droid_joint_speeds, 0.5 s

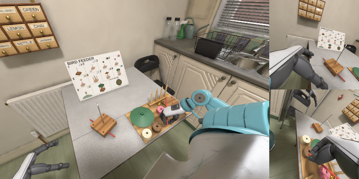R joints -44 34 47 126 80 -68 -48, 243 -422 849, 1 -1 -100, 82 57 0, 3, tips 15 38 124, 21 56 126, 4 57 125. L joints 11 18 -22 117 40 -52 46, 454 32 895, 0 -82 -57, -100 0 0, 96, tips 15 12 123, 21 -106 124, 4 -106 125. Torso joints 305. Base. Head -45 41. Camera 129 -60 1369, 54 -54 -65, -70 -71 0

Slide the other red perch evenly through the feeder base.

[0.06, 0.24, -0.23, 0.07, 0.17, -0.15, -0.36, 1.00, 0.000, 0.000, 0.000, 0.000, 0.000, 0.000, 0.000, 0.000, 0.000, 0.00, 0.00, 0.00, 0.00, 0.00, 0.00, 0.00, 0.00, 0.000, 0.000, 0.000, 0.000, 0.000, 0.000, 0.000, 0.000, 0.000, 0.000, 0.000, 0.000, 0.000, 0.00, 0.00]
